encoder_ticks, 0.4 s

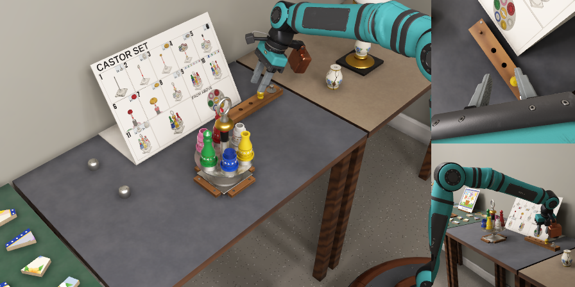R joints -6 14 97 24 66 92, 784 155 89, 3 38 -92, 100 -10 0, 42. Camera -358 830 1009, 68 -31 -66, -43 -90 -2
1985,2208,3153,2324,2801,3092,42

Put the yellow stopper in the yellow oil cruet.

2004,2219,3146,2321,2783,3114,42
